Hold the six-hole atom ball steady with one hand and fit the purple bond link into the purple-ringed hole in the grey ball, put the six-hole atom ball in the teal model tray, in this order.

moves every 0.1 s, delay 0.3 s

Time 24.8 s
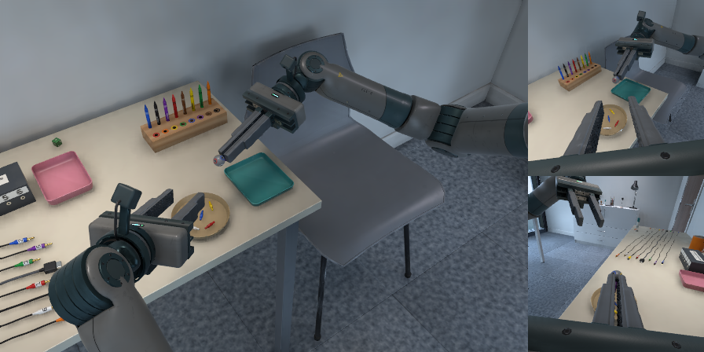C545 R481661424435527429427504569005e603668452 L469645381521546586598494480042e506657269

R525521520512513488500
R525525520512513488500
R523528519510511489500
R520527515508510491500
R514521510506507493500
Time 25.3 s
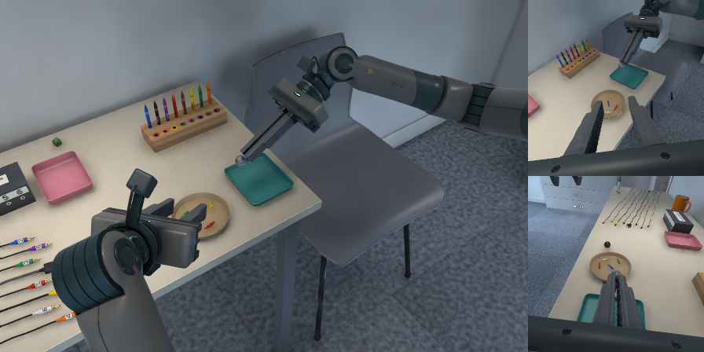C545 R490669432430547447441503581005e619659460 L470644376517557580598500480042e502652264

R508512505
hold
hold
hold
R501499499
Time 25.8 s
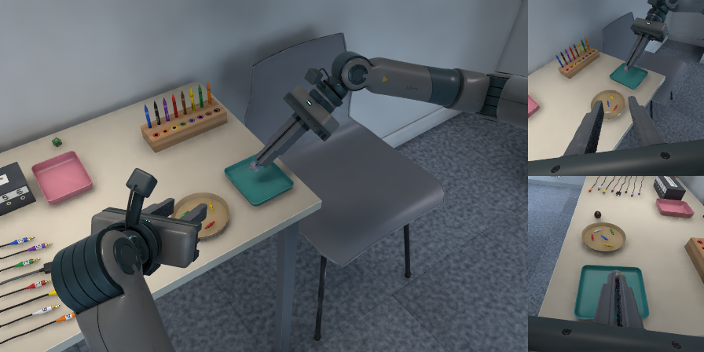C545 R497679438430561463453500588005e628654463 L470644376517557580598500479042e502652265

R501501499
R501510499
R501519499
R501521499
R501516499
R501508499
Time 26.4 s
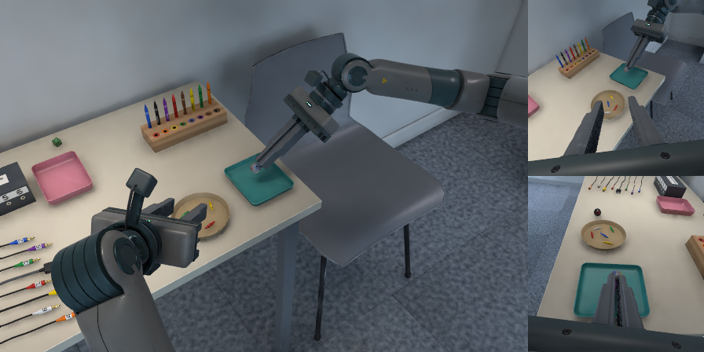C545 R498681438431562463453500588005e628654463 L470644376517557580598500479042e502652265

R501503499500500500515
hold
R500499499
hold
hold
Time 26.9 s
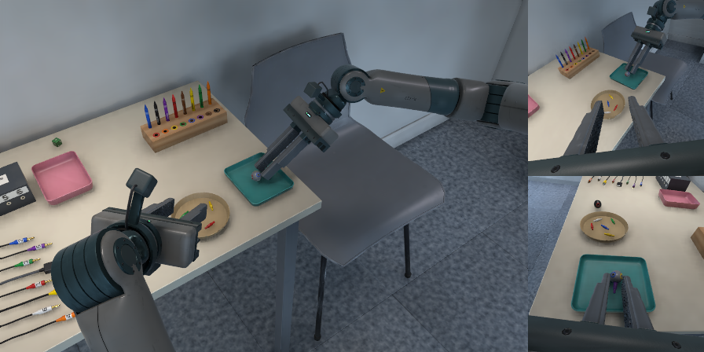C545 R498687438431562463453500588020e629657461 L470644376517557580598500479042e502652265

hold
hold
hold
hold
R503492501
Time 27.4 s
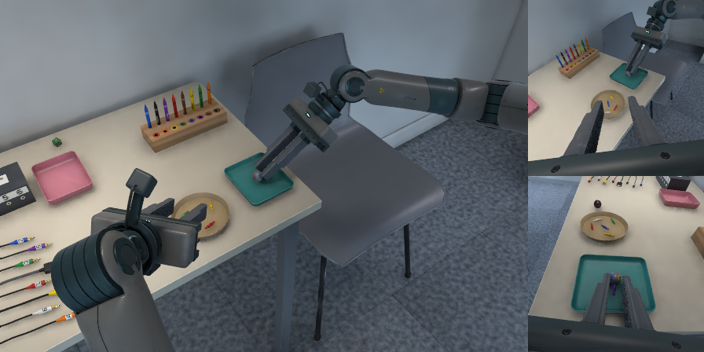C545 R497687438431562463453500588020e629657461 L470644376517557580598500479042e502652265

R507484502500500500503
R512473505501500499500
R518467508502500498507e509479511
R524463511503500495500
R529461513503500493507
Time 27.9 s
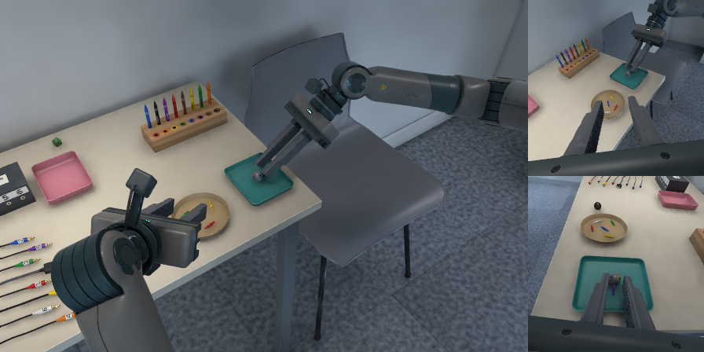C545 R499684439431562463453500588023e629656461 L470644376517557580598500479042e502652265

R531460514504500491500
R532462515505500491503
R528467513504500492500
R522474510503500494500
R514484505502499496500
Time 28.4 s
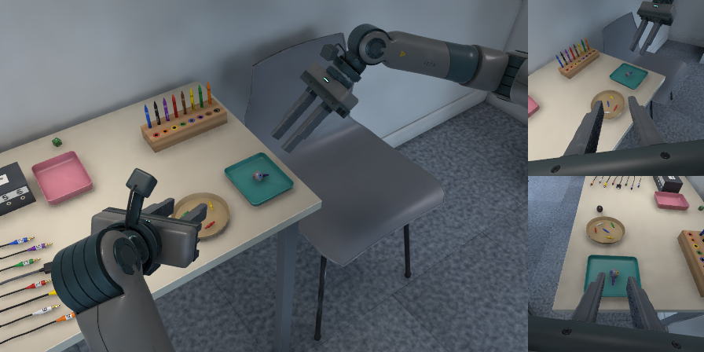C545 R508670444435568465453500588037e635644467 L470644376517557580598500479042e502652265

hold
hold
hold
hold
hold
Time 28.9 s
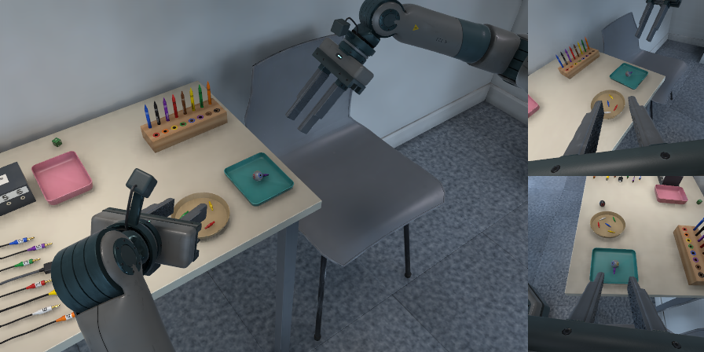C545 R516661448441574468453500588040e637636470 L470644376517557580598500479042e502652265

R501498499
hold
hold
hold
hold
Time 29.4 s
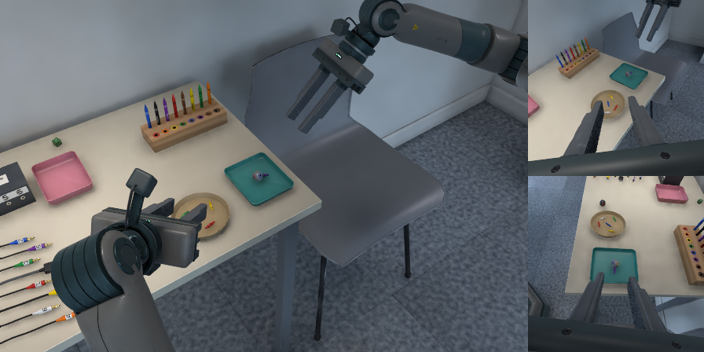C545 R516661448441574468452500588040e637636470 L470644376517557580598500479042e502652265

hold
hold
hold
hold
hold
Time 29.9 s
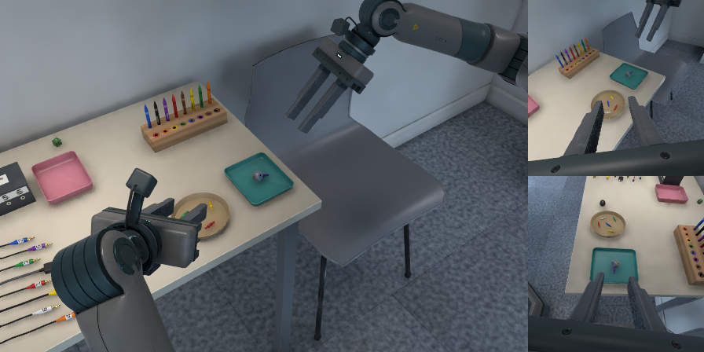C545 R516660448441574468452500588040e637636470 L470644376517557580598500479042e502652265

done
